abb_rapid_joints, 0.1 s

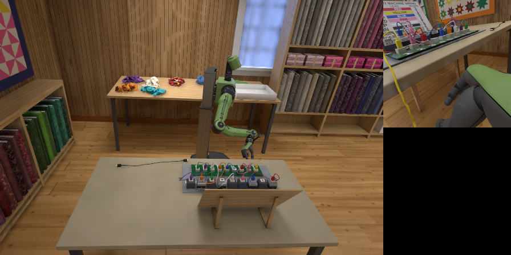R joints -22 59 113 -111 167, 304 -581 781, 38 -60 -70, -76 -63 13, 15, tips 15 26 124, 15 68 126, 6 43 74, -10 40 66. Torso joints 585. Base. Camera 68 -2080 1801, -13 87 -47, 98 18 6
MoveAbsJ [-21.8,59.4,113.0,-111.0,167.1], vmax, fine, tool0;
g_MoveTo 14.9;
Set_thumb [15.0,25.8,124.2];
Set_index [14.9,68.0,125.6];
Set_middle [6.1,43.3,74.2];
Set_ring [-10.1,40.3,66.1];
Set_torso [585.2];
Set_base [0.0,0.0,0.0];

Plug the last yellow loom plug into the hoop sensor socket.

MoveAbsJ [-21.6,59.8,113.5,-112.0,167.0], vmax, fine, tool0;
g_MoveTo 15.2;
Set_thumb [15.1,25.9,124.5];
Set_index [14.8,67.6,125.5];
Set_middle [5.7,43.5,73.7];
Set_ring [-10.1,39.7,66.2];
Set_torso [557.3];
